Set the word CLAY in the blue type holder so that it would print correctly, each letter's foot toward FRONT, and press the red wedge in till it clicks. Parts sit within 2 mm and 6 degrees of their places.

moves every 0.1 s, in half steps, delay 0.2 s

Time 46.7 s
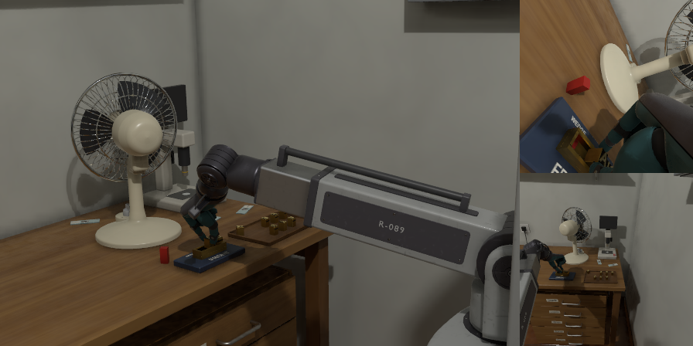C513 R467620609526591532424499565000t515533622i516561622m506534578r492530570l483531563e500579569

R501506504t501504499i500497500r500500499
Rt500501500i500499500
Rt500499500i500501500r499500500
Rr499500500
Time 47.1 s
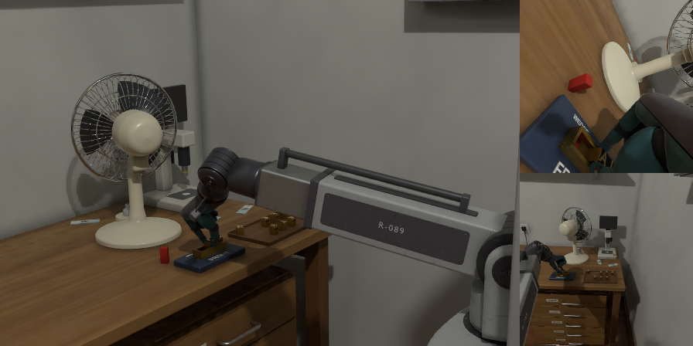C513 R468622610526591532424499565000t515533622i516561622m506534578r492530570l483531563e500580569

Rt500499500i500501500r500500499
Rt500498500i500501500r500500499
Rt500496500i500503500
Rt500495500i500504500
Rt500497500i499503500
Rt500499500m500501503r500501503l500500502
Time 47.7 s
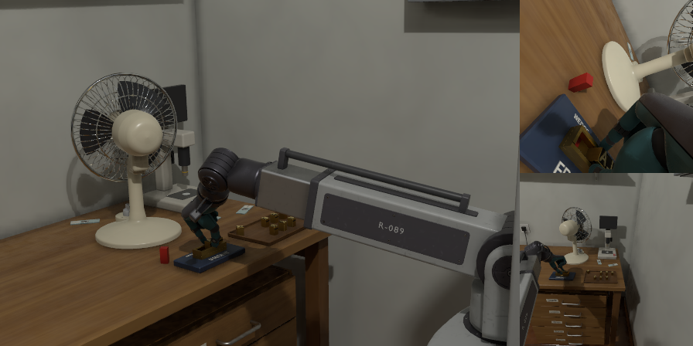C513 R468622610526591532424499565005t515529622i516564622m506534578r492530570l483531563e500580569

Rt500501500m500501505r500500504l500501504
Rm500501506r500500505l500501504
Rm500501505r500501503l500501504
Rm500501503r500501503
